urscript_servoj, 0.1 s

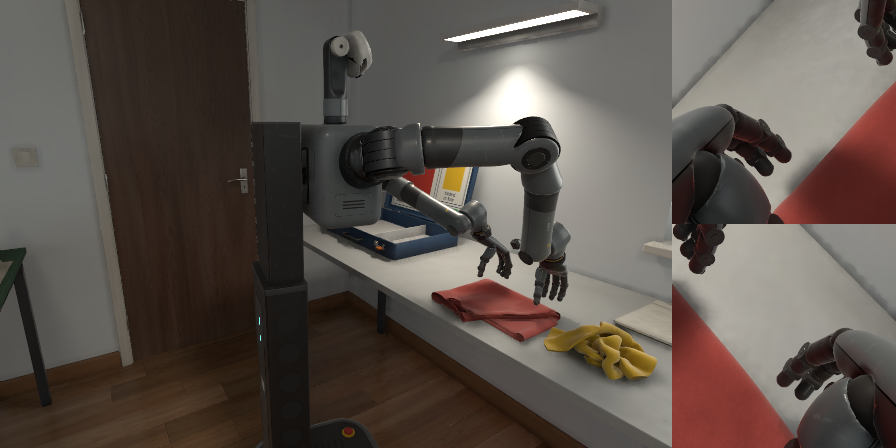R joints 90 51 -133 89 51 -8 73, 629 -201 58, -12 -2 -99, 91 40 -12, 76, tips 17 1 124, 28 92 125, 6 93 124, -17 93 121. L joints 60 31 -83 86 36 -58 77, 608 -16 66, -12 -3 -99, -99 12 11, 76, tips 16 -1 124, 28 -93 125, 6 -93 125, -17 -93 121. Torso joints 729. Base. Camera -306 -986 561, 33 91 -26, 94 -34 0
servoj([1.5631, 0.8967, -2.3277, 1.5468, 0.8895, -0.1427, 1.2750]) # right
rq_move(54) # right
set_thumb([0.017, 0.001, 0.124]) # right
set_index([0.028, 0.092, 0.125]) # right
set_middle([0.006, 0.093, 0.124]) # right
set_ring([-0.017, 0.093, 0.121]) # right
servoj([1.0530, 0.5429, -1.4501, 1.4980, 0.6335, -1.0094, 1.3489]) # left
rq_move(54) # left
set_thumb([0.016, -0.001, 0.124]) # left
set_index([0.028, -0.093, 0.125]) # left
set_middle([0.006, -0.093, 0.125]) # left
set_ring([-0.017, -0.093, 0.121]) # left
set_torso([0.729])
set_base([0.000, 0.000, 0.0000])

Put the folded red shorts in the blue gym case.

rq_move(55) # right
set_thumb([0.017, 0.000, 0.124]) # right
set_index([0.027, 0.093, 0.125]) # right
set_ring([-0.016, 0.093, 0.121]) # right
servoj([1.0539, 0.5397, -1.4496, 1.4901, 0.6364, -1.0059, 1.3448]) # left
rq_move(55) # left
set_thumb([0.017, -0.001, 0.124]) # left
set_base([0.000, 0.000, -0.0004])
